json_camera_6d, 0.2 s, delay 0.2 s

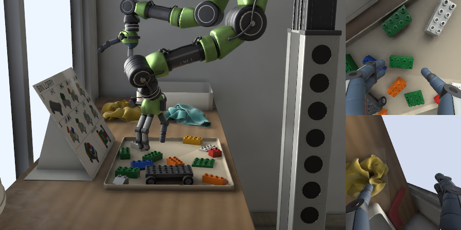R -254 -238 1986, -59 78 23, -77 -62 14, 126, tips 0 -75 146, 12 74 147, -12 74 147. L -60 81 1424, -1 98 21, 57 -17 81, 76, tips 0 47 146, 12 -46 147, -12 -46 147. Base. Camera 453, 1 -98 -22
{"right": {"position": [-0.254, -0.238, 1.986], "rotation": [-0.251, 0.098, -0.963, -0.769, -0.624, 0.137], "gripper": 0.126, "thumb": [0.000, -0.075, 0.146], "index": [0.012, 0.074, 0.147], "middle": [-0.012, 0.074, 0.147]}, "left": {"position": [-0.060, 0.081, 1.424], "rotation": [-0.824, -0.129, 0.552, 0.567, -0.170, 0.806], "gripper": 0.076, "thumb": [0.000, 0.047, 0.146], "index": [0.012, -0.046, 0.147], "middle": [-0.012, -0.046, 0.147]}, "base": [0.000, 0.000, 0.000]}

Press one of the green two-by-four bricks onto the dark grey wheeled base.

{"right": {"position": [-0.254, -0.238, 1.986], "rotation": [-0.251, 0.098, -0.963, -0.769, -0.624, 0.137], "gripper": 0.126, "thumb": [0.000, -0.075, 0.146], "index": [0.012, 0.074, 0.147], "middle": [-0.012, 0.074, 0.147]}, "left": {"position": [-0.064, 0.096, 1.425], "rotation": [-0.824, -0.130, 0.551, 0.566, -0.172, 0.806], "gripper": 0.066, "thumb": [0.000, 0.040, 0.146], "index": [0.012, -0.041, 0.147], "middle": [-0.012, -0.041, 0.147]}, "base": [0.000, 0.000, 0.000]}
